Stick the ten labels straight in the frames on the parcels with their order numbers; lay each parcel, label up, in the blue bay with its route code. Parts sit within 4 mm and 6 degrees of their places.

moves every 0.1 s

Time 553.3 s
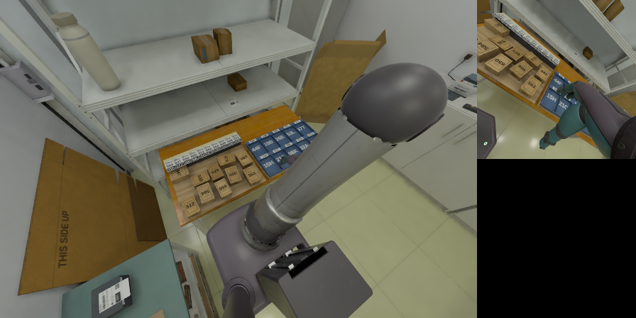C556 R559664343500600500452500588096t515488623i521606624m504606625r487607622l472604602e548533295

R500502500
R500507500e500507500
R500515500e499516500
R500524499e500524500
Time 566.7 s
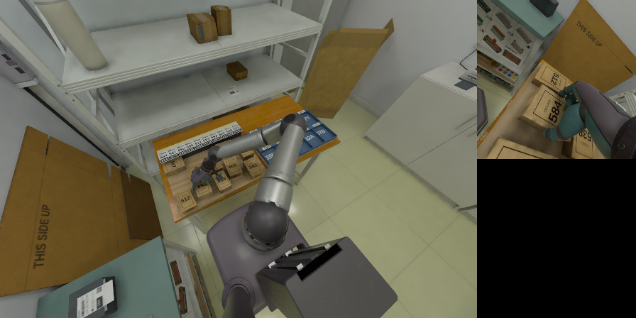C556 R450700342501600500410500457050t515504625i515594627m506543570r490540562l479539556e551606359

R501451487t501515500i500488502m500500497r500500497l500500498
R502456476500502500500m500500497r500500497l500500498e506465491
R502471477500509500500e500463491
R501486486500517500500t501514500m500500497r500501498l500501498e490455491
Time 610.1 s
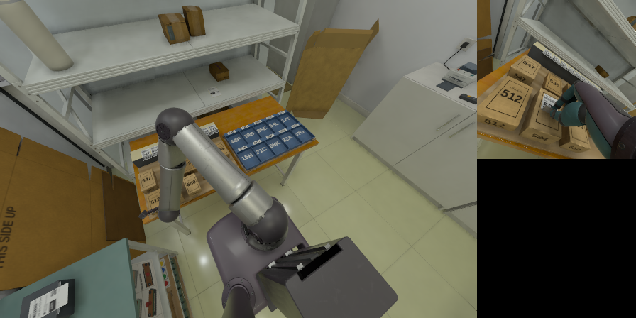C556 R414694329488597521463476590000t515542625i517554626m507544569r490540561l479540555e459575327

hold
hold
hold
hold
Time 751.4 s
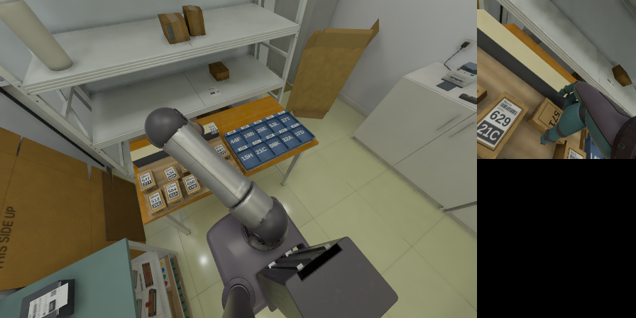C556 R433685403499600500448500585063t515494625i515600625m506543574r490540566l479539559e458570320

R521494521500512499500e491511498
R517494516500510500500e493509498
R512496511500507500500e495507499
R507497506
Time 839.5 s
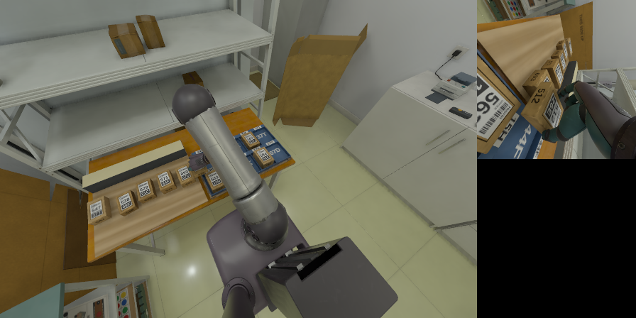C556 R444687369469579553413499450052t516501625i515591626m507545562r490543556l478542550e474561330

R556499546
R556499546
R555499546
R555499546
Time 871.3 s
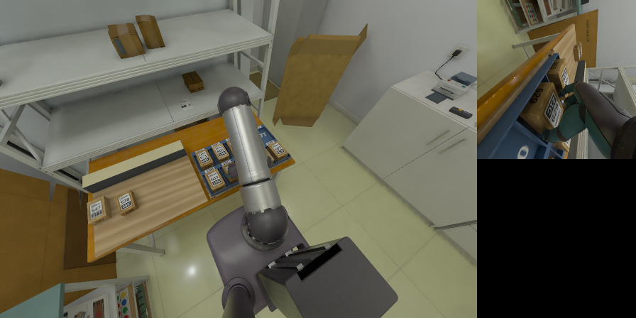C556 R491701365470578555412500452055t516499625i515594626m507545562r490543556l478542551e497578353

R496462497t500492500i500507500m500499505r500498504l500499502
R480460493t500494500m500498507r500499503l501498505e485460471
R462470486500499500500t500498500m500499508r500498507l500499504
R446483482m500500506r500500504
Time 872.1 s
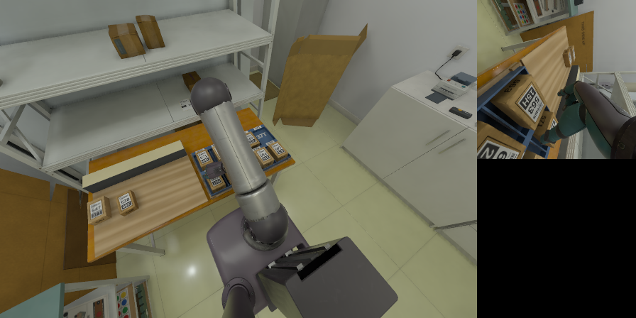C556 R462688356469578554413500450063t515494625i515600626m507543574r490541564l478540557e483561337

R436499478
R436499478500499500500r500499501
R436499477r500499501l501500501e471497471
R436499477500498500500e472498471
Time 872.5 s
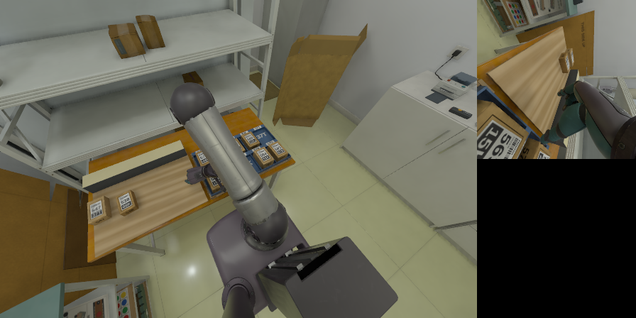C556 R440689349469578554414500449063t515494625i515600626m507543574r490540566l478540559e474559328

R436499478l501499501e474499472
R436499478e477501474
R436498478499499501500e478502475
R436498478499498501500
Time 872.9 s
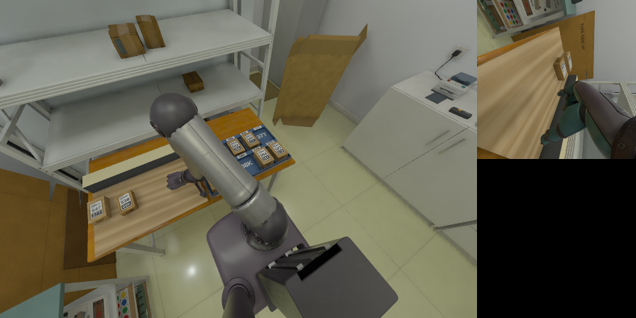C556 R418688342468578553415500448063t515494625i515600626m507543574r490540566l479539560e466559319

R436498478
R436499478500498500500
R436499478
R436498478
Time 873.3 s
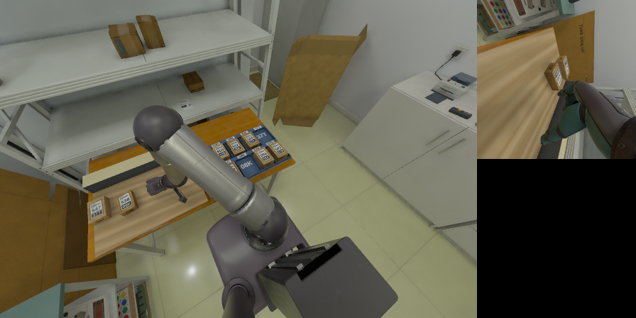C556 R396688334467579552416500446063t515494625i515600626m507543574r490540566l479539560e459561311

R437499478500499500500
R437499478
R436498478500498500500
R436498478
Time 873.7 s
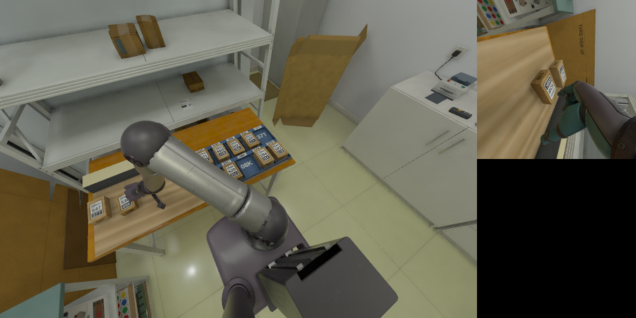C556 R374689327467579552416501445063t515494625i515600626m507543574r490540566l479539560e452566305

R437499479500498501500
R441506480
R449512483
R466512488
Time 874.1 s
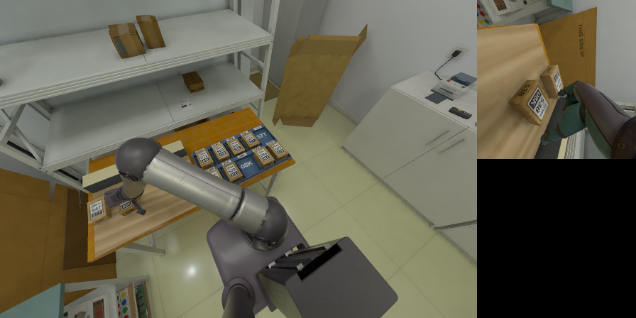C556 R355691321466579551417500444063t515494625i515600626m507543574r490540566l479539560e446575302

hold
hold
R501500499
hold
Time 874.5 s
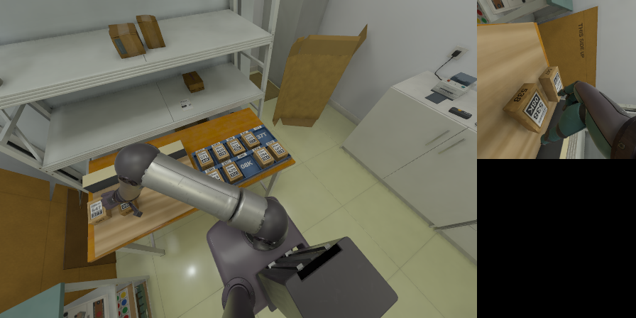C556 R352692320465579551417500444063t515494625i515600626m507543574r490540566l479539560e444579300

hold
R501515500
R502529500500499500500
R502535499
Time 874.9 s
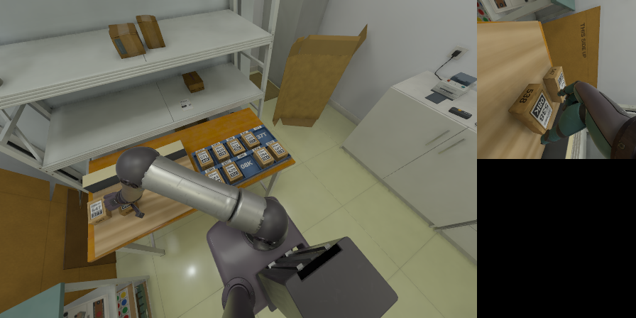C556 R352698320465579551417500444063t515494625i515600626m507543574r490540566l479539560e442582301

R502528500
R501515500
hold
R501501500
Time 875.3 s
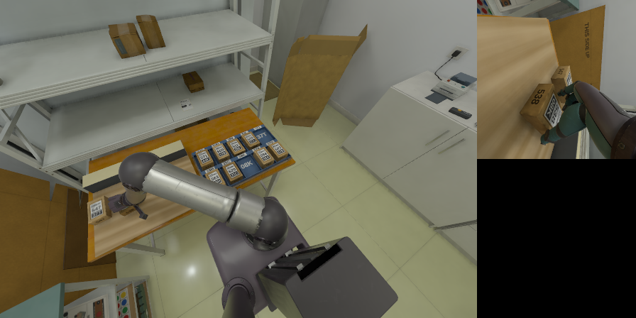C556 R352704320465579551418500443063t515494625i515600626m507543574r490540566l479539560e440588301

hold
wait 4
R502498499
hold
hold
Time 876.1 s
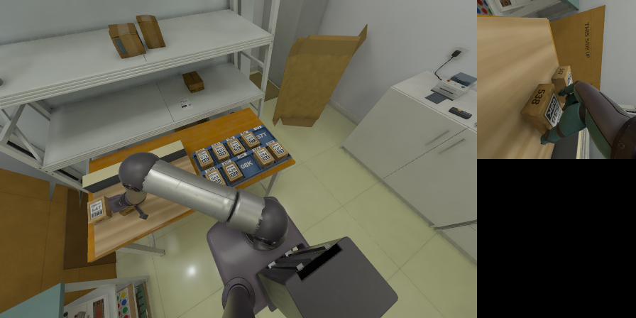C556 R352704320465579551418500443063t515494625i515600626m507543574r490540566l479539560e440588301

R502499500
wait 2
Rt500504500i500497500
hold
Ri500497500
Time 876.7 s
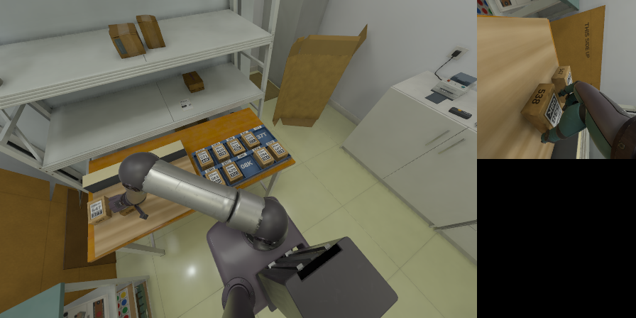C556 R353704320465579551418500443059t515496625i515598626m507543574r490540566l479539560e440588301

Rt500503500i500497500
Rt500503500i500496500
Rt500503500
Rt500503500i500497500
Rt500503500i500497500
Ri500496500
Rt500501500i500499500
Rt500507501i500493501m500500499r500500498l500500498
Rt500514501i500487501m500500497r500500497
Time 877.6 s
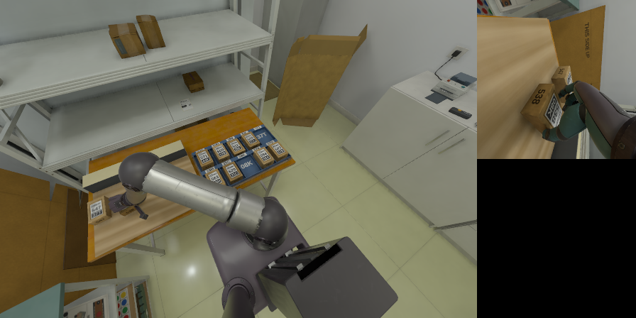C556 R353704320465579551418500443049t515503625i515591626m507543573r490540565l479539559e440588301

R501486499t500516500i500485500l501500497
R501463500m500500497r500500497l501501497
R509447503m500500497r500500497
R524446508500501500500t500514500m500500497r500500497l501500498
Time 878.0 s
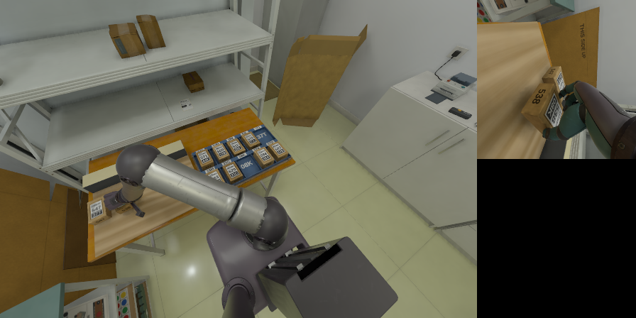C556 R354693321465579551418500443048t515504625i515590626m507543569r490540562l479540555e443581301

R542461513m500500497r500500497l500500498
R556478519500501500500
R565490522500501500500m500500497r500501497l500500498
R569497524
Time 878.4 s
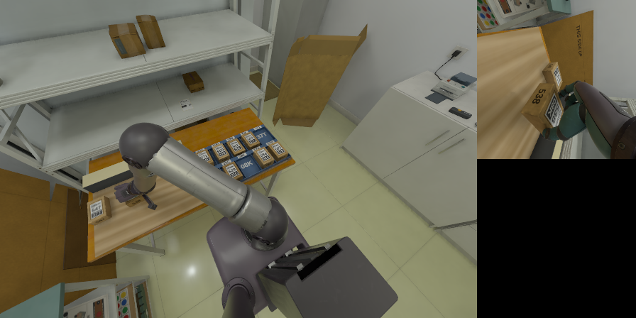C556 R372685327465579551417500444048t516504625i515590626m507543566r490540559l479540553e452567304

R570499524500502500500m500500497r500501498l500501498
R570499524
R570499524
R570499524t499514500m500501499r500501499l500501499
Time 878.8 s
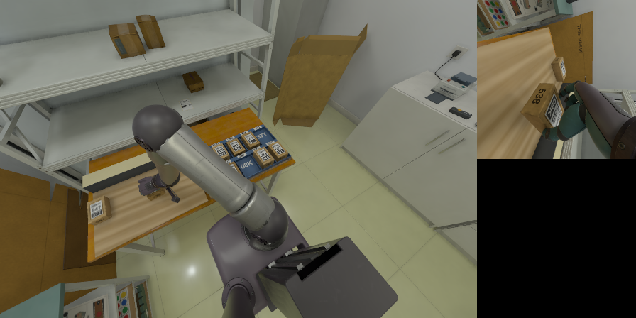C556 R392685334466578552416500445048t516504625i515590626m507543564r490541557l478541552e460560311

R570500524500501500500
R570500524500502499500
R570499524i501485501m500501499r499502499
R570499524
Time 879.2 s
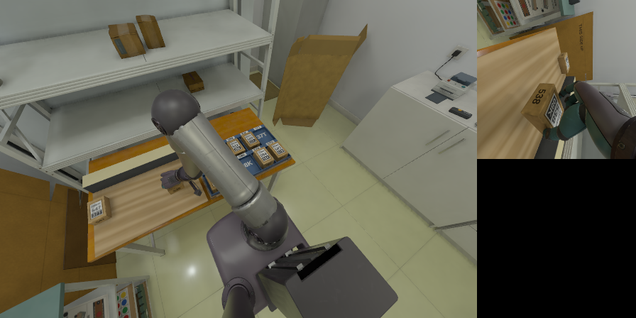C556 R418685343467579553415500447049t515504625i515590626m507545563r490542556l478542551e468557318

R571499524499501500500
R570499524
R570499523500502500500
R570500523
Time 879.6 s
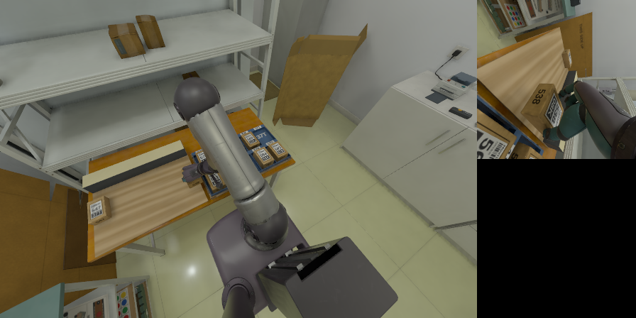C556 R441685352468579553415500448049t515504625i515590626m507545562r489543556l478542551e477556327

R570500523500502500500
R570500524e528505523
R570500524
R569499524500501500500
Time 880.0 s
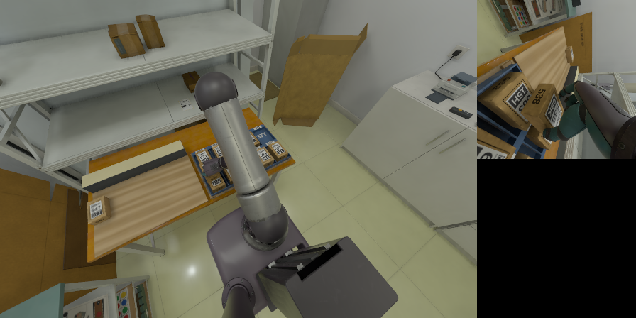C556 R464685360468579553414500449049t515504625i515590626m507545562r489543556l478542551e487557335

R570499524
R570500524500502499500
R570500524
R570500524
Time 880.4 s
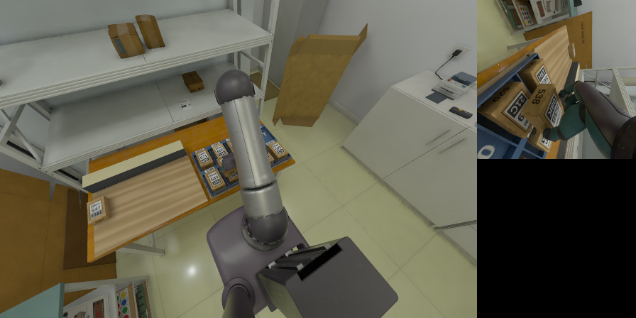C556 R487685368469579554413500450049t515504625i515590626m507545562r489543556l478542551e498560342

R570500523500501500500
R570500523500502500500
R562509521
R550526517
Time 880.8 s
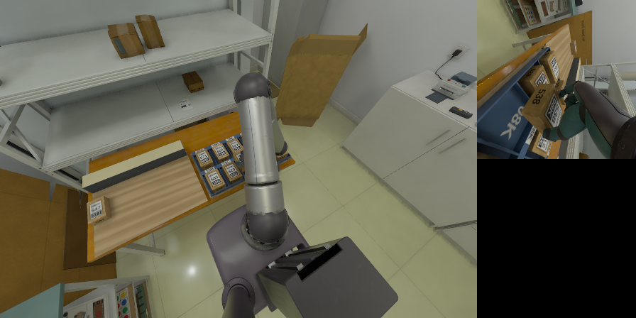C556 R507686375470579554412500452049t515504625i515590626m507545562r489543556l478542551e509565349

R533533510
R517525505
R506511501
hold
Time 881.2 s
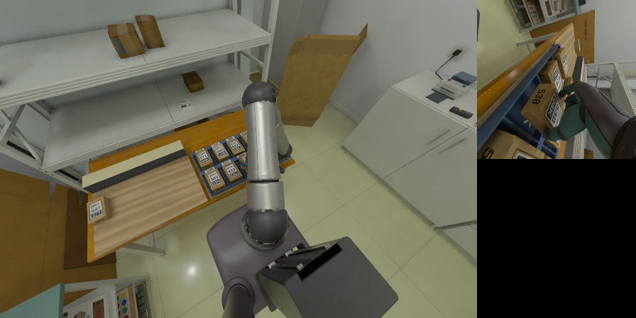C556 R515695378470579554412500452049t515504625i515590626m507545562r489543556l478542551e515574355

hold
hold
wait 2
R499499499
hold
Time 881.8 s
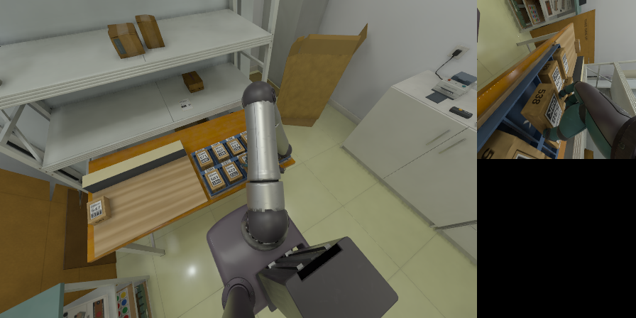C556 R515695378470579554412500452049t515504625i515590626m507545562r489543556l478542551e515574355

hold
R500511498
R500522498
R501525498501499500500
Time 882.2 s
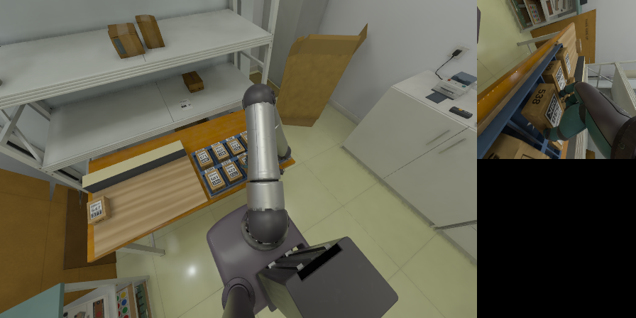C556 R515699378470579554412500452049t515504625i515590626m507545562r489543556l478542551e516577356

R501519499
R501510499
hold
hold
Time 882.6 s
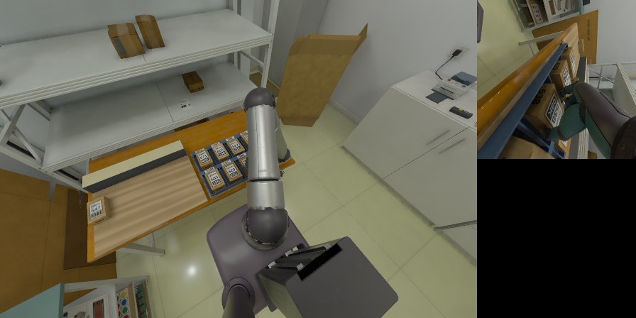C556 R515703378470578554413500451049t515503625i515590626m507545562r489543556l478542551e517581358

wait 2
R500500499499500500500t501511500i501489500
R500499499498500499500t500504500i500496500
R500498499499500500500t500499500i500501500
R500493499501500500500t500497500i500503500
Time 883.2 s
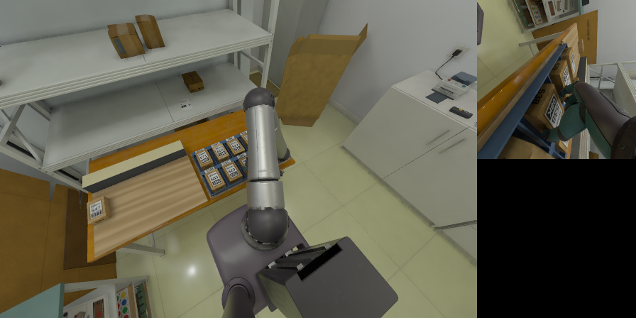C556 R515703378470579553413500451052t515502625i515592626m507545562r489543556l478542551e516581358

R500477499t500495501i500505501
R497460498t500492500i500507500m500499505r500498504l501499504
R482457493m500498507r500499503l500499503
R463466487t500497499i500503499m500499508r500498507l501498506
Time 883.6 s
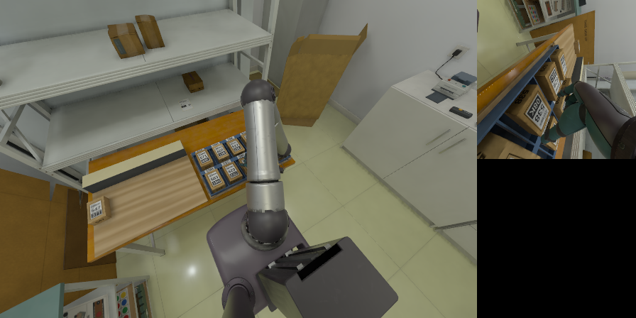C556 R513693377470578554413500451062t515494625i515598626m507544566r490542559l478541553e514572354

R447481481m500500506r500500504l500500503e467473480
R439491478m500500505r500500504l500500503e465481482
R436496476r500500502l500500502e465486483
R435498476r500500502
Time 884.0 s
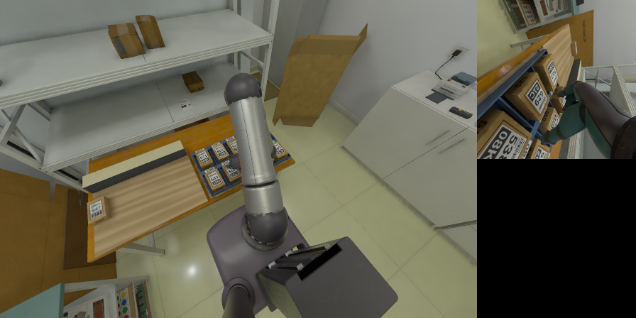C556 R492688370470578554413500451062t515493624i515597626m507543574r490541564l478540558e503564347

R435499476
R435499475r500500501l501500501
R435499475r500499501
R435499475500499501500
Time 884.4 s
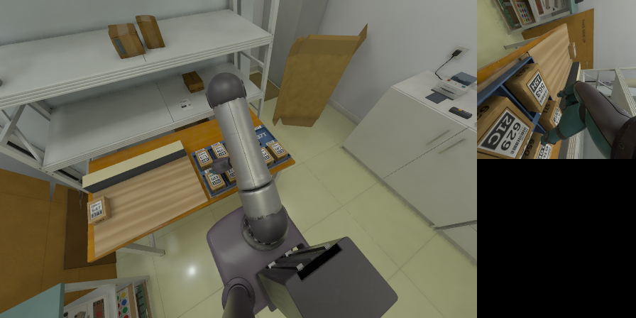C556 R470688362470579554413500451062t515493624i515597626m507543574r490541565l479540559e492561341

R435499476r500499501l500499501
R435500476
R435500476
R435499476
